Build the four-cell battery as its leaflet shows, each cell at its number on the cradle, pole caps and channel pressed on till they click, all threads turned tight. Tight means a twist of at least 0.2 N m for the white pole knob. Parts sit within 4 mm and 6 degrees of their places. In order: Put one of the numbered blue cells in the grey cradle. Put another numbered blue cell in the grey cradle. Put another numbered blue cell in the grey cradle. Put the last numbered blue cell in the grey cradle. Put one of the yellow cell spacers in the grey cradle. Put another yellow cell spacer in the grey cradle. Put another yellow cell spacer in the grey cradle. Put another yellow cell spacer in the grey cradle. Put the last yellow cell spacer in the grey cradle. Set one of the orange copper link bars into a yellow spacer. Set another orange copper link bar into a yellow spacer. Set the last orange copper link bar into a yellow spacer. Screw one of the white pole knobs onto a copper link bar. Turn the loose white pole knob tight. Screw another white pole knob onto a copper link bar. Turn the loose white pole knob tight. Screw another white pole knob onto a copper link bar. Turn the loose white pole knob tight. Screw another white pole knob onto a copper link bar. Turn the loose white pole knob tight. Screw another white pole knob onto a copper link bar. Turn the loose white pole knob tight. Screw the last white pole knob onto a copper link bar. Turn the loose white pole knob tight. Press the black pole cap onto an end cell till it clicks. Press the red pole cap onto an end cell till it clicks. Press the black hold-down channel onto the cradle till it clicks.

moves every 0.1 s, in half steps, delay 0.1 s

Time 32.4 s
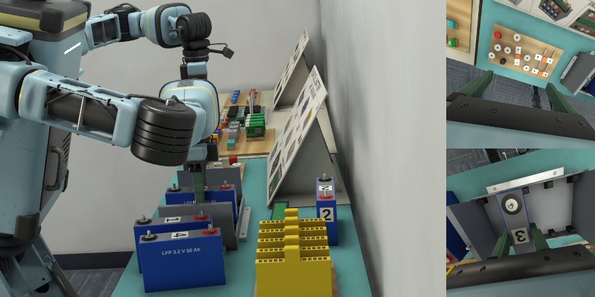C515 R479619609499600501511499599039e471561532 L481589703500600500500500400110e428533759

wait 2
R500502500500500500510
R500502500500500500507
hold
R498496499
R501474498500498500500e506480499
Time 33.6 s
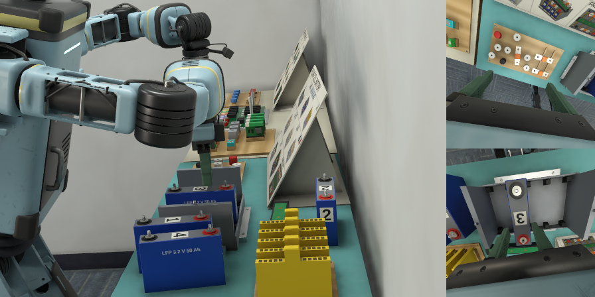C515 R486607607498600501496499600046e473552531 L481589703500600500500500400110e428533759

R595490479500434500500
R597496480500432500500
R596500482500434500500
R597502480500432500500
R596502482501432498500
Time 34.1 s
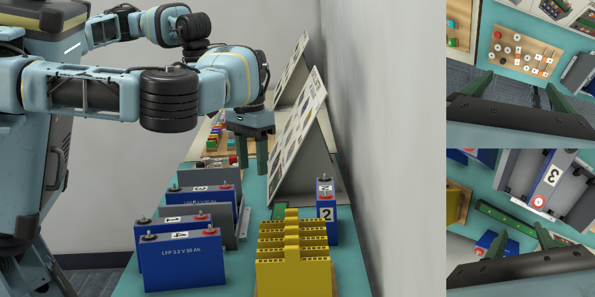C515 R511604602498600501440498580056e475548534 L481589703500600500500500400110e428533759

R596504482501434498500e512486542
R594504481501434498500e511486554
R591502481501436498500e510498565
R574504487501448498500e506508567
R550514491500464500500
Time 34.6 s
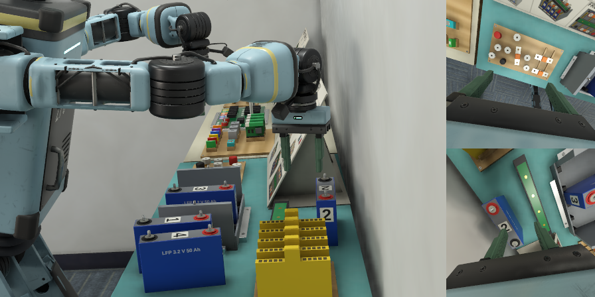C515 R537604596498600502405498532056e478545548 L481589703500600500500500400110e428533759

R529514495500480500500
R512516496499490497500
R503514499
R502508501
R502504501
